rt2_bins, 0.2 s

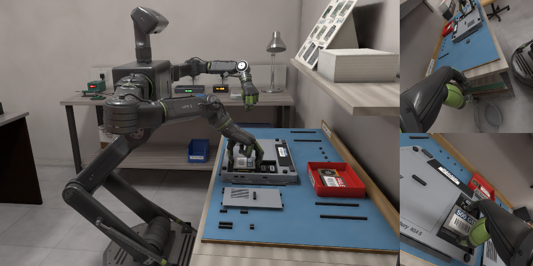R 431 -307 59, 3 -1 -100, 100 1 3, 64, tips 15 10 125, 24 89 125, 6 89 125, -10 43 56, -22 42 51. L 442 349 82, 0 0 -100, -35 94 0, 14, tips 15 -32 124, 24 -62 125, 6 -61 125, -10 -40 66, -21 -39 60. Base. Camera 436 -1313 485, -14 94 -31, 99 14 -3

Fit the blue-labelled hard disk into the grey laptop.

0 128 126 125 126 126 126 124 128 128 128 128 128 128 128 128 128 128 128 128 128 128 128 128 128 128 128 128 128 216 128 128 128 128 128 128 128 128 128 128 128 128 128 128 128 128 128 128
